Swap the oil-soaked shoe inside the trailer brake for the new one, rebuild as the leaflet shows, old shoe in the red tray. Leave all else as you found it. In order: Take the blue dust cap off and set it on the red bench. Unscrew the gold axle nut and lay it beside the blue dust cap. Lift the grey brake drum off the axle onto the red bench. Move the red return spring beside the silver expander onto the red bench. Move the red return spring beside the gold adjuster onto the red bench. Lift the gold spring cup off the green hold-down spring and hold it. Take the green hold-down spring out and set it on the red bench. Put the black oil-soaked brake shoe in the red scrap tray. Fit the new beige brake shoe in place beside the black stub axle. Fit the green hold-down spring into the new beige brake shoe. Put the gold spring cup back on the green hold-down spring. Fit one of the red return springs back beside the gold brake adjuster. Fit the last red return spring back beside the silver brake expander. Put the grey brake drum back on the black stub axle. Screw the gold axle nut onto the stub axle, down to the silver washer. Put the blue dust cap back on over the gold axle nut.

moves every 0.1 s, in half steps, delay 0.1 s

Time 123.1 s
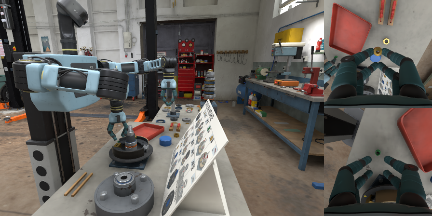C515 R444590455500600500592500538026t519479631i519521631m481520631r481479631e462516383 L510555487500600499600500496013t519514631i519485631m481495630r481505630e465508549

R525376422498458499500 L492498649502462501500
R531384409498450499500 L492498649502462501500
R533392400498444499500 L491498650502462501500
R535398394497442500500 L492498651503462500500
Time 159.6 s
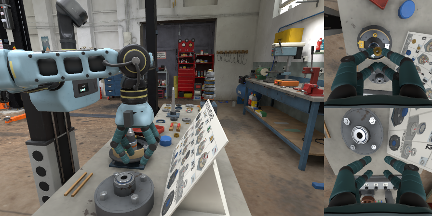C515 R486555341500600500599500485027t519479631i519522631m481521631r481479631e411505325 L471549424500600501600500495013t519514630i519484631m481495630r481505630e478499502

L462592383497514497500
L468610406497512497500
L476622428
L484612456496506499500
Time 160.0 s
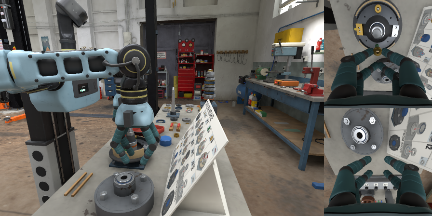C515 R486555341500600500599500485027t519479631i519522631m481521631r481479631e411505325 L465563406500600501599500487013t519514630i519484631m481495630r481505630e474505483

L491592477
L494558492
L497530500
hold
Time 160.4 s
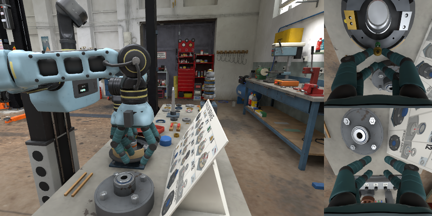C515 R486555342500600500599500485027t519479631i519522631m481521631r481479631e412505325 L464577402500600500599500486013t519514630i519484631m481495630r481505630e472513478

hold
L499500502
hold
Lt500489496i500520491
hold
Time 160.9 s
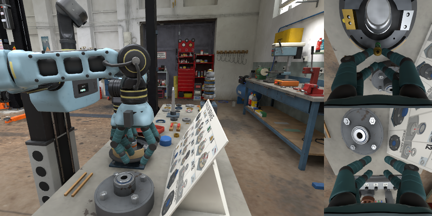C515 R486555342500600500599500485027t519479631i519522631m481521631r481479631e412505325 L464578402500600500599500486013t519514630i519484631m481495630r481505630e472514478

hold
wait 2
R498496506 L499498504
hold
hold
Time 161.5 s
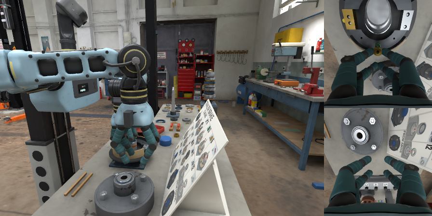C515 R486555342500600500599500485027t519479631i519522631m481521631r481479631e412505325 L464578402500600500599500486013t519514631i519485631m481495630r481505630e472514478

hold
hold
L497508503
L499518504
L499522504
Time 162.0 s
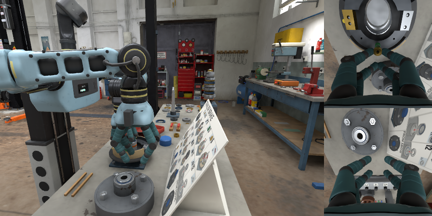C515 R486555342500600500599500485027t519479631i519522631m481521631r481479631e412505325 L464578402500600500599500486013t519514631i519485631m481495630r481505630e472514478

L500522503
L499518502
L499516502e496502492
L497510503
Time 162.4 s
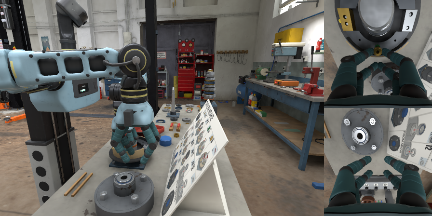C515 R486555342500600500599500485027t519479631i519522631m481521631r481479631e412505325 L464582402500600500599500486013t519514631i519485631m481495630r481505630e472516478

hold
hold
hold
hold
Lt500494498i500510496m500509496r500491496
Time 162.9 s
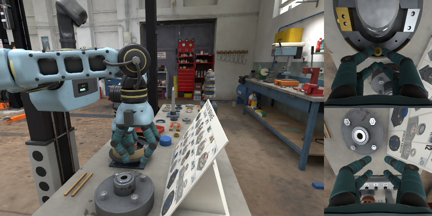C515 R486555342500600500599500485027t519479631i519522631m481521631r481479631e412504325 L464583402500600500599500486014t519514631i519484631m481494630r481506630e472515478

Lt501500500i500501500m500499500r500499500
Lt500502500i500498500m500498500r500502500
Lt500504500i500496500m500496500r500504500
Lt500505500i500496500m500496500r500505500
Lt500504500
Lt500501500i500500499m500492500r500509500
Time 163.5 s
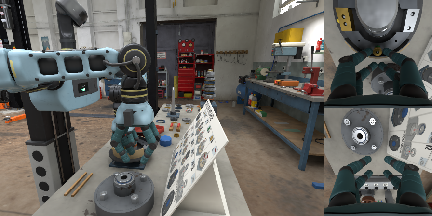C515 R486555342500600500599500485027t519479631i519522631m481521631r481479631e412504325 L464583402500600500599500486022t519519631i519480631m481490631r481510631e472515478

Lt500499500i500502500m500492500
L497490500i500502500
L496474502
L496466502t500495500i500505500m500504500r500496500
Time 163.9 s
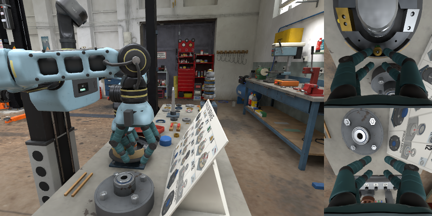C515 R486555342500600500599500485027t519479631i519522631m481521631r481479631e412504325 L464582402500600500599500486021t519518631i519481631m481483631r481517631e472515478

Lm500504500
L497484503i500505500
Lt500495500i500505500m500504500r500496500
Lt500495500i500505500m500504500r500496500
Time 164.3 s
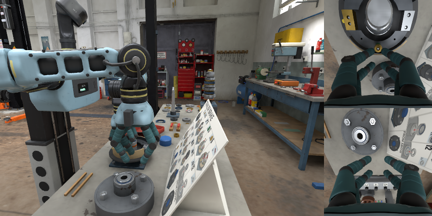C515 R486555342500600500599500485027t519479631i519522631m481521631r481479631e412504325 L464578402500600500599500486012t519514631i519486631m481486631r481513631e472513478

Lt500496500
Lt500493497i500512495m500511495r500488495
Lt500499500i500501500m500502500r500499500
L499504502t500501501m500500501
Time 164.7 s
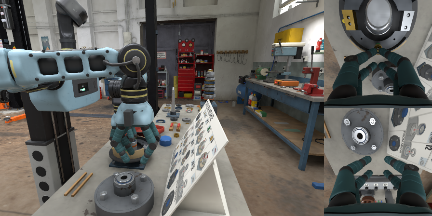C515 R486555342500600500599500485027t519479631i519522631m481521631r481479631e412504325 L464578402500600500599500486000t519508630i519493630m481492629r481507629e472513478

L499512502
L497522503
L497526503
L497524503
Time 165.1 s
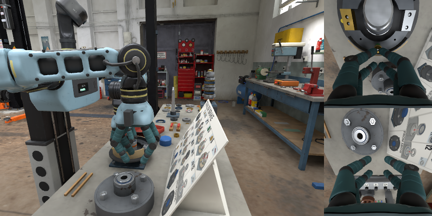C515 R486555342500600500599500485027t519479631i519522631m481521631r481479631e412504325 L464580402500600500599500486003t519510631i519491631m481490631r481509631e472514478

hold
R502500501
Li500499502
hold
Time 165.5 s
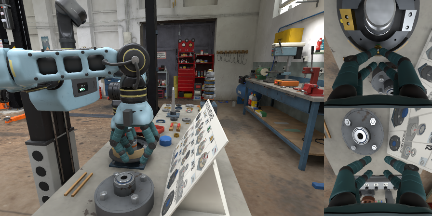C515 R486555342500600500599500485027t519479631i519522631m481521631r481479631e412504325 L464580402500600500599500486003t519510631i519491630m481490631r481509631e472514477

hold
L500504503
L500492503t499507500i500491502m500493500r500507500
L500488503t499511500i500486502m500491500r500510500
Lt500512500i500485502m500491500
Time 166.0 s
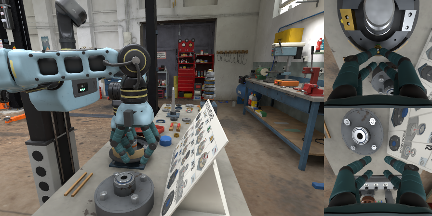C515 R486555342500600500599500485027t519479631i519522631m481521631r481479631e412504325 L464580402500600501599500486007t518512631i519489631m481488631r481512631e472514477

Lt500505500i500491501
Li500499499
Lt500498500i500502499
L497502503t500495500i500508499m500505500r500496500
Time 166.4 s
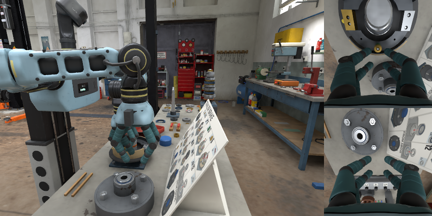C515 R486555342500600500599500485027t519479631i519522631m481521631r481479631e412504325 L464579402500600500599500486025t518520631i519479632m481481631r481519631e472514478

L500514503
L499526504t500495500m500505500
R497498503 L497526503t500495500i500505500m500505500r500496500
Lt500495500i500505500m500505500r500496500
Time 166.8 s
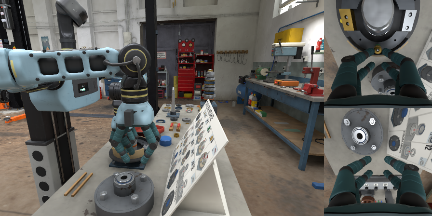C515 R486555342500600500599500485027t519479631i519522631m481521631r481479631e412504325 L464581402500600500599500486014t518515631i519485631m481486631r481515631e472515478

L499510502t501500500i500501500m500505500r500496500
Li500501499m500505500r500496500
Lt500500499m500505500r500496500
Lm500505500r500496500
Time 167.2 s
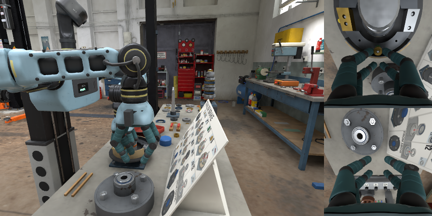C515 R486555342500600500599500485027t519479631i519522631m481521631r481479631e412504325 L464583402500600500599500486016t519516632i519483632m481491631r481511631e472516478

Lm500504500r500496501
Lr500496501
Li500501500r500495500
Lt500494498i500510496m500510495r500491495
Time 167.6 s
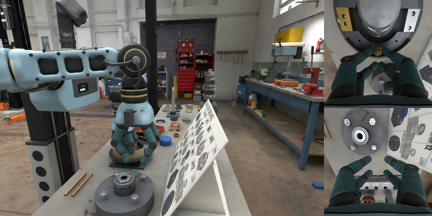C515 R486555342500600500599500485027t519479631i519522631m481521631r481479631e412504325 L464583402500600500599500486016t518516631i519483631m481494632r481508632e472516478

Lt500487495i500520492m500519489r500483490
Lt500483492i500527486m500526483r500477484
Li500526487m500525484r500477486
Lt500484493
Lm500524485
L497494503
L497492503
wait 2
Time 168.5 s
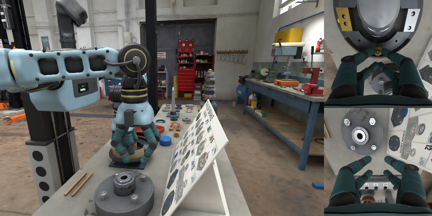C515 R486555342500600500599500485027t519479631i519522631m481521631r481479631e412504325 L464583402500600500599500486013t518514630i519485631m481496631r481506630e472516478

hold
Lt500492497i500514495m500513494r500488494
Lt500499500i500499500m500499500r500499500
Lt500502500i500498500m500498500r500502500
Lt500504500i500496500m500496500r500504500
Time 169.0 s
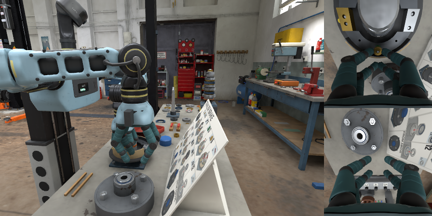C515 R486555342500600500599500485027t519479631i519522631m481521631r481479631e412504325 L464582402500600499599500486015t518515631i519484631m481494631r481507631e472516478

Lt500506500i500495500m500489500r500511500
L499498502t500507500i500495500m500488500r500511500
Lt500503500i500499500
Lt500499500
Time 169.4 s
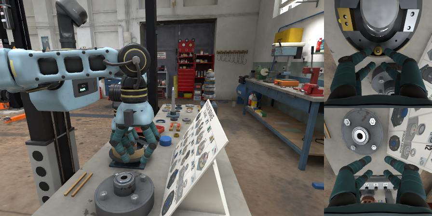C515 R486555342500600500599500485027t519479631i519522631m481521631r481479631e412504325 L464582402500600500599500486027t518522631i519479631m481485631r481516631e472516478

L499484504
L499456504
L506420515500496500500t500512500i500488500m500486500r500514500e510458513
L516392531500488500500t500521500i500479500m500478500r500522500e514444527
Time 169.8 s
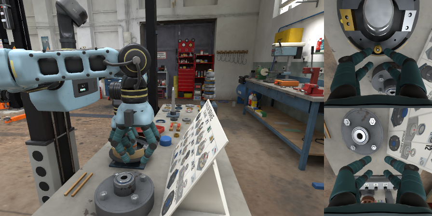C515 R486555342500600500599500485027t519479631i519522631m481521631r481479631e412504325 L464579402500600500599500486024t518520631i519480631m481481631r481519631e472515478

L531384557500478500500
L546392582500468500500r500513500
L560412604502458501500
L570434620502452501500
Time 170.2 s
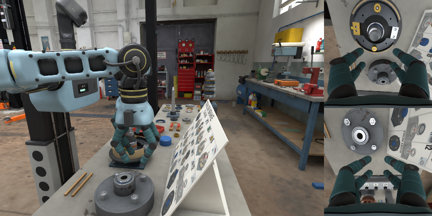C515 R486555342500600500599500485027t519479631i519522631m481521631r481479631e412505325 L469562410500600499600500497063t518540631i519460631m481461631r481539631e475506485

L575456629502448501500e517478618
L579474634502446501500
L579488637503446500500
L580500638503444500500
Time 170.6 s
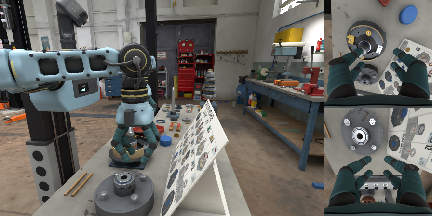C515 R486555342500600500599500485027t519479631i519522631m481521631r481479631e412505325 L481555429500600499597500524065t518541631i519459631m481459631r481540631e479503504

L580508638503444500500
L580516638502444501500e480510610
L579524637502446501500e473510605
L579528637500446500500
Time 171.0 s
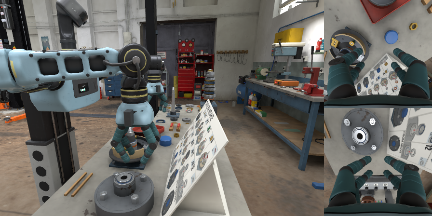C515 R486555342500600500599500485027t519479631i519522631m481521631r481479631e412505325 L494556450500600499586500551065t518541631i519459631m481459631r481540631e477504523

L577534636501446498500
L577538633501446498500
L577542633503448500500
L577546630502448501500
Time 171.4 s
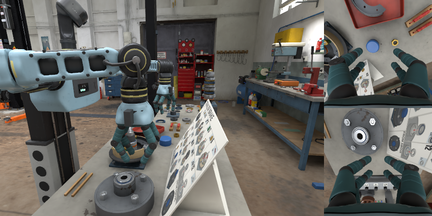C515 R486555342500600500599500485027t519479631i519522631m481521631r481479631e412505325 L506561470500600499568501574065t518541631i519459631m481459631r481540631e472506538

L575552629503448500500e472520547
L574556628501448498500e474516538
L573562625501450498500
L572568624501450498500
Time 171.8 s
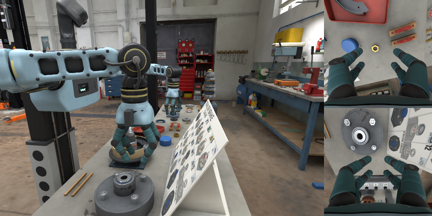C515 R486555342500600500599500485027t519479631i519522631m481521631r481479631e412505325 L518569490499600499545501589065t518541631i519459631m481459631r481540631e467509546

L568576616501454498500
L561588605501458498500
L546588582501466498500
L529580553
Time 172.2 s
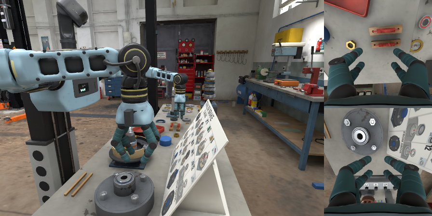C515 R486555342500600500599500485027t519479631i519522631m481521631r481479631e412505325 L529581507499600499522501598065t518541631i519459631m481459631r481540631e465513549

L514558527
L504534511
L499516504501498498500
hold
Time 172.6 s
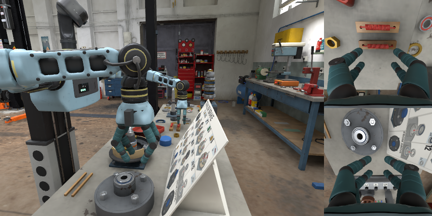C515 R486555342500600500599500485027t519479631i519522631m481521631r481479631e411505325 L532590513499600500515500599065t518541631i519459631m481459631r481540631e466518548

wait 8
L498498499
hold
hold
hold
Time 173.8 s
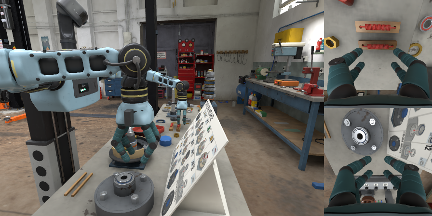C515 R486555342500600500599500485027t519479631i519522631m481521631r481479631e412505325 L532591512500600500514500599065t518541631i519459631m481459631r481540631e466518548

L498512499500502500500
L498526499
L497532500
L497530500
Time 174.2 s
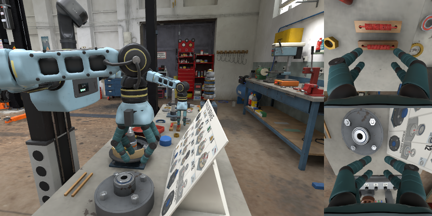C515 R486555342500600500599500485027t519479631i519522631m481521631r481479631e412505325 L532593512500600500515500599065t518541631i519459631m481459631r481540631e466519547

L499518502
Le505496494
hold
hold
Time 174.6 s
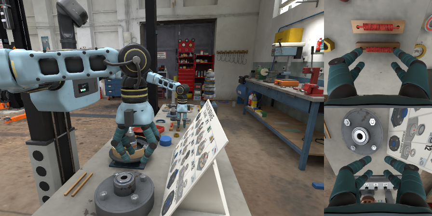C515 R486555342500600500599500485027t519479631i519522631m481521631r481479631e412505325 L532596512500600500515500599065t518541631i519459631m481459631r481540631e467520546

hold
Lt500495501i500505500m500505500r500495500
hold
Lt500495500
Lt500499500i500502500m500501500r500499500
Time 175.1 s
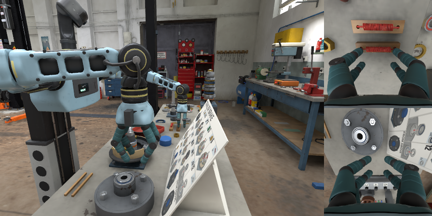C515 R486555342500600500599500485027t519479631i519522631m481521631r481479631e412505325 L532596512500600500515500599061t518538631i519461631m481462631r481538631e467519546

Lt500496499i500507499m500506499r500494499
Lt500494499i500511499m500509499r500491499
hold
hold
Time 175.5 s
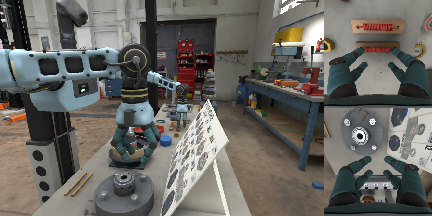C515 R486555342500600500599500485027t519479631i519522631m481521631r481479631e412505325 L532596512500600500515500599060t518538631i519461631m481469631r481531631e467519546

hold
Li500510499m500501500r500499500
Lt500495499i500508499m500498500r500502500
Lt500497500i500506500m500496501r500504501
Li500504500m500494501r500506501
Lt500498500
L497492500t500496500i500507500m500499500r500501500
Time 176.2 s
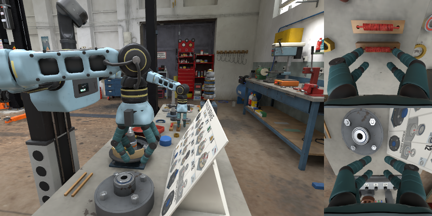C515 R486555342500600500599500485027t519479631i519522631m481521631r481479631e412505325 L532596512500600500515500599061t518538631i519461631m481469631r481531631e467519546

L497484500t500494499i500510499m500504499r500496499
L497478500m500505499r500495499
L499476502
L499480502i500511499
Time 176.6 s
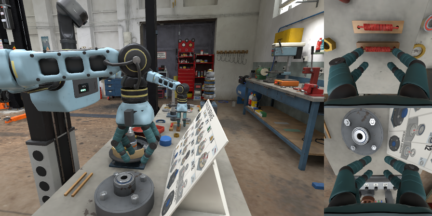C515 R486555342500600500599500485027t519479631i519522631m481521631r481479631e412505325 L532594512500600500515500599061t518538631i519461631m481470631r481530631e467518547

Lt500494500i500509499
Lt500495500i500508499m500498500r500502500
Lt500496500i500507499m500497500r500503500
Li500506500m500496501r500504501
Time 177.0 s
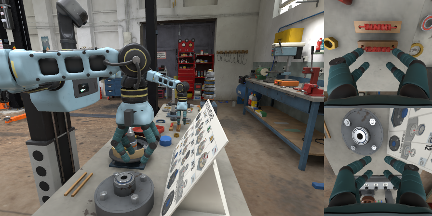C515 R486555342500600500599500485027t519479631i519522631m481521631r481479631e412505325 L532592512500600500515500599061t518538631i519461631m481471630r481529630e466518547

Lt500497500
L497494500t500494500i500510500m500502500r500498500
L495466496498504499500i500510499m500504499r500496499
L491432492498510499500t500493500
L473404473500528500500i500510499
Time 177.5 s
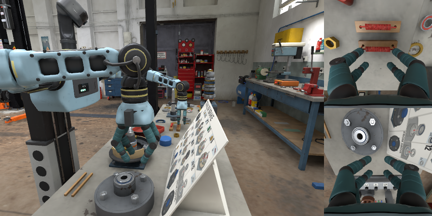C515 R486555342500600500599500485027t519479631i519522631m481521631r481479631e412505325 L532590512500600500516500599060t518538631i519461631m481471630r481529630e466517547

L453390453500548500500m500501500r500499500
L432396429500572500500t500495499i500509499m500499500r500501500
L419408413500588500500t500495500i500508500m500498501r500502501
Re504502501 L408422401502600501500t500496500i500507500m500497501r500503501e501470498
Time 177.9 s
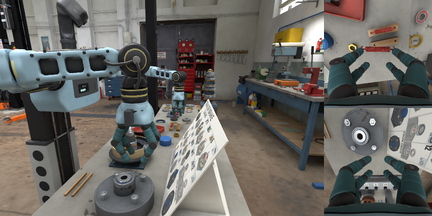C515 R486555342500600500599500485027t519479631i519522631m481521631r481479631e412505325 L525574505501600500541500591060t518538631i519461631m481472630r481528630e464512551

L403432397502606501500e506474492
L399440393500610503500e514472480
Re504500501 L397446392500612503500t500495500i500508499m500501500r500499500
L397450389499612502500t500494499i500510499m500502499r500497499
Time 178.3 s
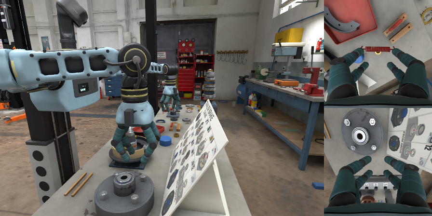C515 R486555342500600500599500485027t519479631i519522631m481521631r481479631e412505325 L511564489501600500583499556060t518538631i519461631m481469631r481530631e464508551

L395452388500614503500m500503499
L395456388500614503500t500493499
L394456387499616502500t500494500m500501500
L394460387499616502500t500495500i500509499m500499500r500501500
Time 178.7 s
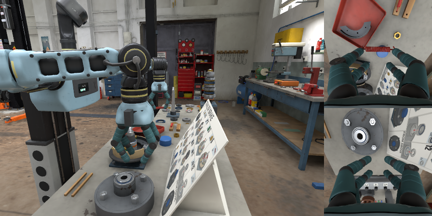C515 R486555342500600500599500485027t519479631i519522631m481521631r481479631e412505325 L496556471501600500600499499060t518538631i519461631m481472630r481528630e468504544

L394462387499616502500i500508500m500498501r500503501
L394466387499616502500t500496500i500507500m500497501
L391470387499616502500i500507499e533486390
L392476386499618502500t500495500i500508499m500499500r500501500e528488381
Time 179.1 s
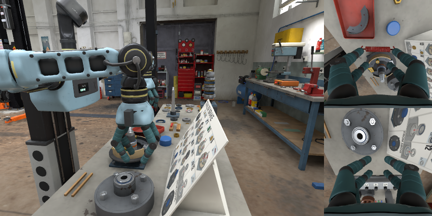C515 R486555342500600500599500485027t519479631i519522631m481521631r481479631e412505325 L480550454501600500581500442060t518538631i519461632m481470631r481530631e474502532

L389484386499618502500t500494500i500509499m500502500r500498500e520486374
L392500386499618502500t500493499i500510499m500503499r500497499
L394520390499614502500
L407554403499600502500
